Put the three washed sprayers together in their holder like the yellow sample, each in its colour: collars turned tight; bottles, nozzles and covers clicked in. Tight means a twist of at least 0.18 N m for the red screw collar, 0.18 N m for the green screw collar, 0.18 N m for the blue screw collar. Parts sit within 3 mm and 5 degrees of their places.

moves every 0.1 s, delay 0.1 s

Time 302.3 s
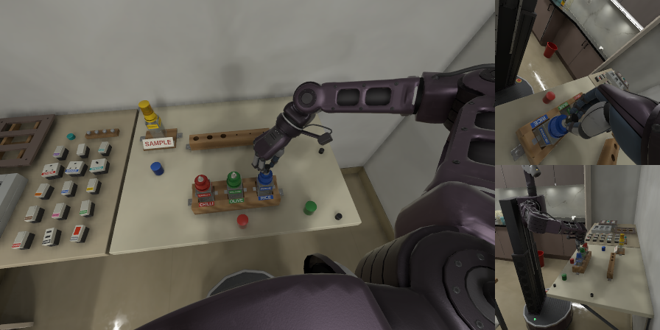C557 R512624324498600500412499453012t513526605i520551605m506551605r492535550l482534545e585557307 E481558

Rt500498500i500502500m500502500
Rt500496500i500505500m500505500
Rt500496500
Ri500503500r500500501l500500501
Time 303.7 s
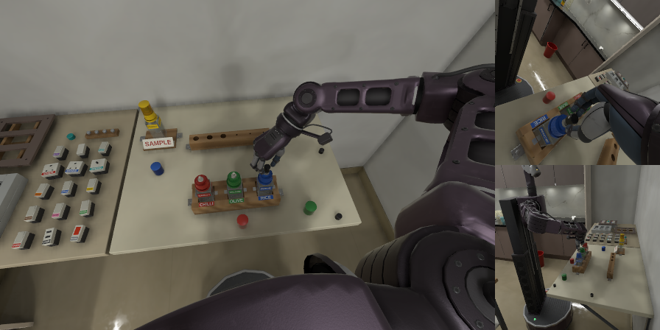C557 R512624324498600500412499453026t513520604i520559605m506559606r492534555l482533549e585557307 E481558

R499491499
R500489498501499500500
R503486498501497500500
R508487496500495500500
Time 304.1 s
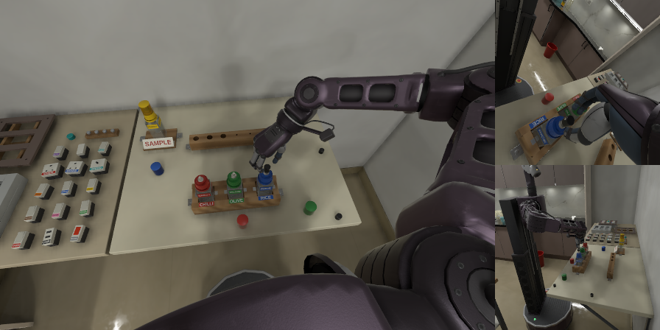C557 R512621324498600501412499452032t513517604i520562605m506562606r492534555l482533549e586556306 E481558

R518497492500493500500e510496491
R528509489500491500500
R538520486500488500500
R544527484500485499500
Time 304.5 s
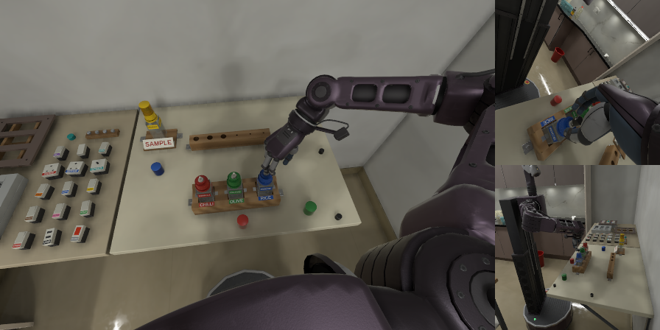C557 R521622321498600500418499443032t513517604i520562605m506562606r492534555l482533549e590556303 E481558

R546530483500484499500
R547531483500484499500
R547530483500485499500
R548531482500485499500
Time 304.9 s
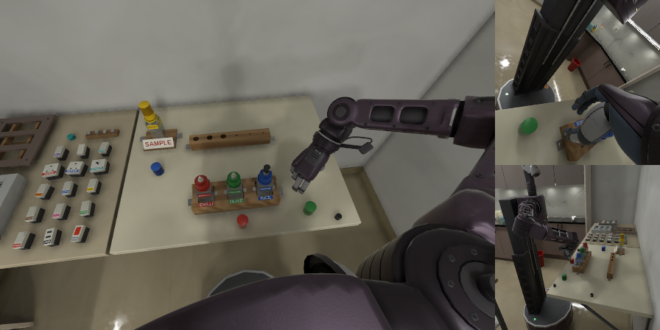C557 R539634314498600500432499427032t513517604i520562605m506562606r492534555l482533549e596559295 E481558

R548531483500484499500
R547531483500484499500
R545532484500484499500
R541534485501485499500
